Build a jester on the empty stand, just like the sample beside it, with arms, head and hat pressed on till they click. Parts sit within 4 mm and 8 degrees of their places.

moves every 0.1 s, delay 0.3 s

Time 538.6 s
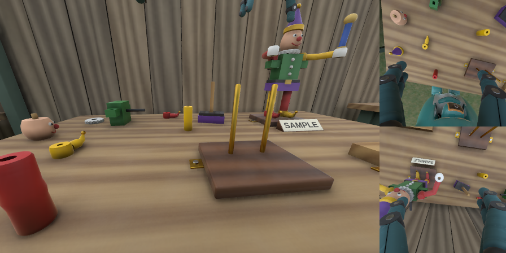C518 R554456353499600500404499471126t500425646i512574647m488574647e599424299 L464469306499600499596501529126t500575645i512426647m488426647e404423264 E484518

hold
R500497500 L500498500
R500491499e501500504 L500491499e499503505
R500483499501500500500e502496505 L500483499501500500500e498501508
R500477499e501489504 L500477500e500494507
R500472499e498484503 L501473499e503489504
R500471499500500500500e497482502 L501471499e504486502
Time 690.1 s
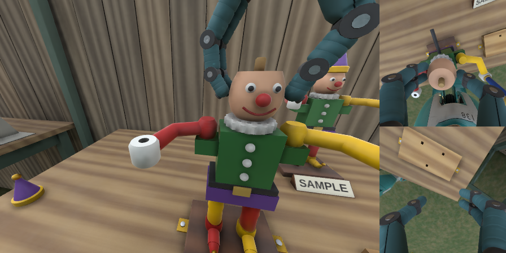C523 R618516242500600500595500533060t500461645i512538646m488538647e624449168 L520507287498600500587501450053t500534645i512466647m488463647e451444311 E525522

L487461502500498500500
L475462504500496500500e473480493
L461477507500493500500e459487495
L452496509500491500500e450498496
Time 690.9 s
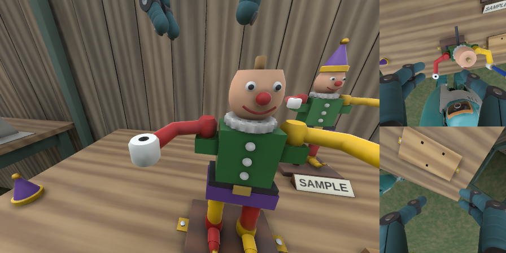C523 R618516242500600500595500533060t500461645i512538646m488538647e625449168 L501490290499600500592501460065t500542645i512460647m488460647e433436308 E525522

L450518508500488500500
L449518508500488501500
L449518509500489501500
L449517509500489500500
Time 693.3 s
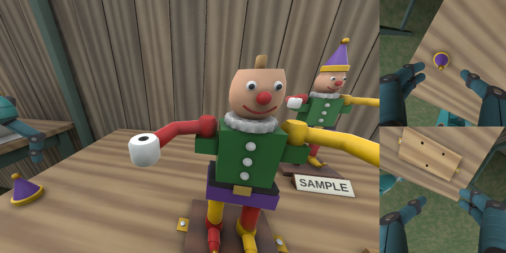C523 R618515242500600500595500533060t500461645i512538646m488538647e625449168 L404547305500600499592500538065t500542645i512460647m488459647e367448255 E525522

L499526497
L499528498
L500529498
L500528499
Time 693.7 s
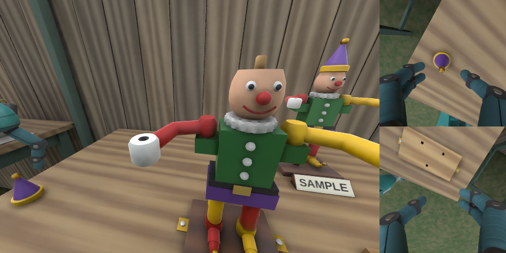C523 R618516242500600500595500533060t500461645i512538646m488538647e625449168 L404553304500600499592501538065t500542645i512460647m488459647e368448257 E525522

L500524500
L500518500
L500510500
hold
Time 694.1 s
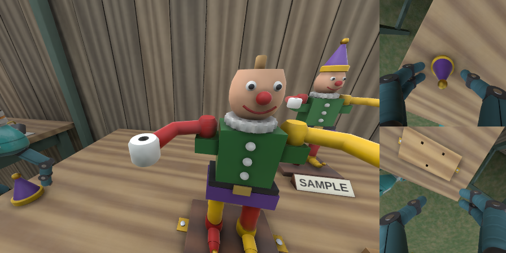C523 R618516242500600500595500533060t500461645i512538646m488538647e625449168 L404565303500600499592501538065t500542645i512460647m488459647e370451266 E525522

hold
hold
Lt500495501i500505500m500505500
hold
Lt500495500i500505500m500505500
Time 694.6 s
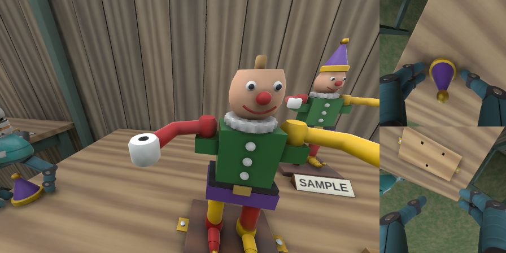C523 R618516242500600500595500533060t500461645i512538646m488538647e625449168 L403569303500600499592501538065t500542645i512460647m488459647e371452269 E525522

Lt500495500i500505500m500505500
Lt500495500i500505500m500505500
Lt500495500i500505500m500505500
Lt500495500i500505500m500506500
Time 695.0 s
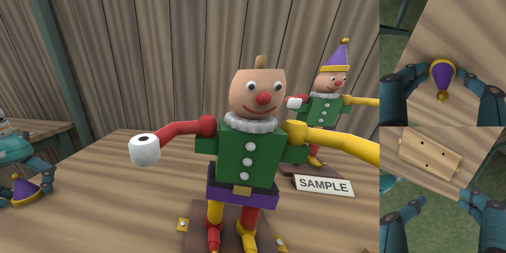C523 R618516242500600500595500533060t500461645i512538646m488538647e625449168 L403568303500600499592501538056t500537646i512464647m488464647e371452269 E525522

Lt500495500i500505500m500506500
Lt500495500i500505500m500506500
Lt500499500i500501500m500506500
Lt500488497i500509498m500509498
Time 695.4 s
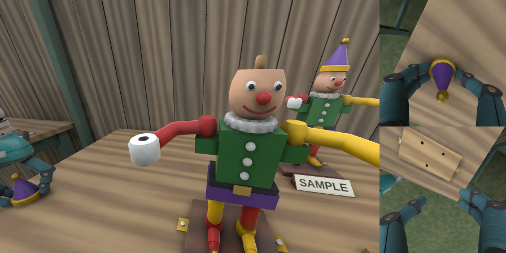C523 R618516242500600500595500533060t500461645i512538646m488538647e625449168 L403568303500600499592501538044t500531646i512470647m488470647e371452269 E525522

Lt500475491i500519495m500518494
Lt500465484i500526491m500526490
Li500526491
L501492500t500466485i500528490m500527490
L504477499t500467486
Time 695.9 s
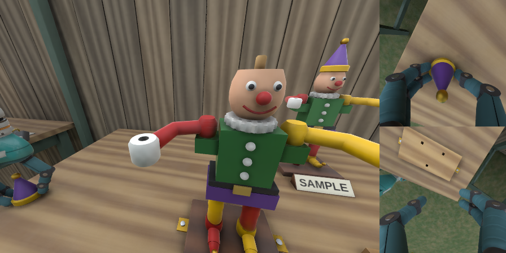C523 R618516242500600500595500533060t500461645i512538646m488538647e625449168 L403568303500600499592501538038t500528645i512472647m488474647e371452269 E525522

L515466497500501500500
L529463495500503500500
L539465493500506500500
L543468493500509500500
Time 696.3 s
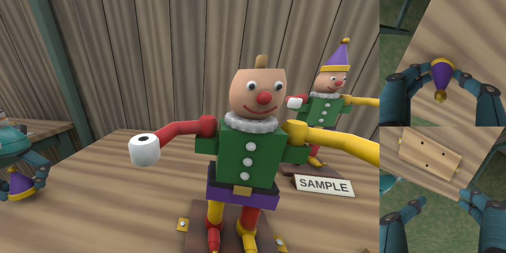C523 R618516242500600500595500533060t500461645i512538646m488538647e625449168 L405562303500600499592501538037t500527645i512472646m488474647e370451266 E525522

L544469493500511500500
L545468493499512500500
L544469493499512500500
L542471493499511499500
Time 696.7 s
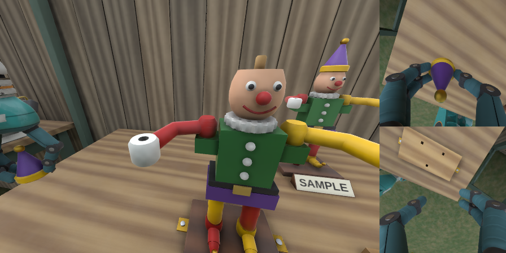C523 R618516242500600500595500533060t500461645i512538646m488538647e625449168 L422547301500600499596501529037t500527645i512472646m488474647e370449264 E525522

L537475494500510499500
L526482496500507500500e513496518
L516489497500504500500e511492511
L513490498500504500500e511489509
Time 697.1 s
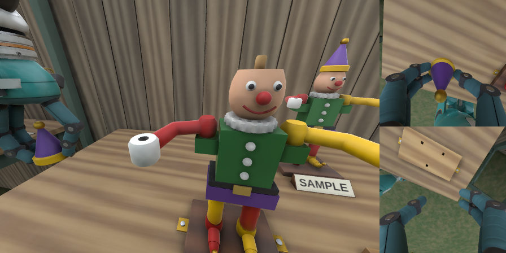C523 R618516242500600500595500533060t500461645i512538646m488538647e625449168 L440534298500600499599500512037t500527645i512472646m488474647e374450273 E525522

L514490498500504500500e512488510
L514489498500503499500e510489507
L512491498499503499500
L516489497499505500500
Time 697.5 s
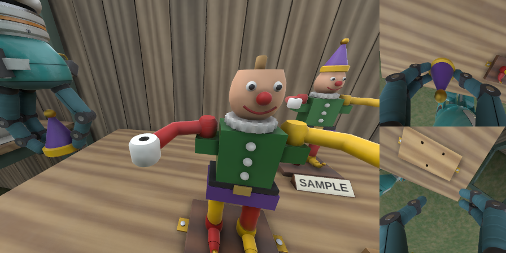C523 R618516242500600500595500533060t500461645i512538646m488538647e625449168 L447529297499600499600501504037t500527645i512472646m488474647e378447279 E525522

L528479496500508500500
L540471494500511500500
L545468493500512500500
L545468492500512500500
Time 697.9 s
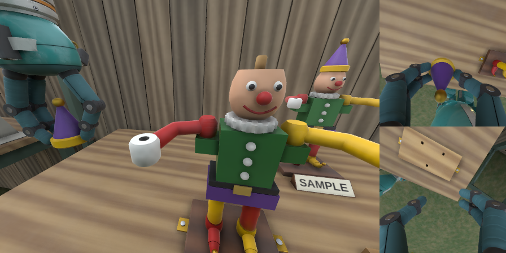C523 R618515242500600500595500533060t500461645i512538646m488538647e625449168 L454524296500600498600500498037t500527645i512472646m488474647e383443283 E525522

L545468492500512499500e542472512
L544468492500512499500e542474508
L545468493500512499500e542476505
L544470493499512500500e542480504
